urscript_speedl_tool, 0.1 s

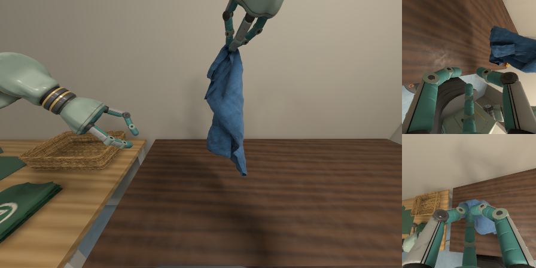R 81 -42 408, -22 64 73, 68 64 -36, 0, tips 0 -8 146, 9 5 142, -3 4 147. L -211 198 337, 66 73 20, 44 -59 68, 34, tips 0 25 147, 21 -13 147, -21 -13 147. Base. Head 0 28. Camera 1312, 0 47 88, 100 0 0

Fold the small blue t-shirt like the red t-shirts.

speedl(in_tool([-0.004, 0.040, 0.041, -0.30, 0.27, 0.42]), a=5) # right
rq_move(183) # right
set_thumb([0.000, 0.000, 0.000]) # right
set_index([0.000, 0.000, 0.000]) # right
set_middle([0.000, 0.000, 0.000]) # right
speedl(in_tool([0.030, -0.034, 0.047, 0.29, 0.13, 0.05]), a=5) # left
rq_move(194) # left
set_thumb([0.000, 0.000, 0.000]) # left
set_index([0.000, 0.000, 0.000]) # left
set_middle([0.000, 0.000, 0.000]) # left
set_base([0.000, 0.000, 0.00])
set_head([0.00, 0.00])
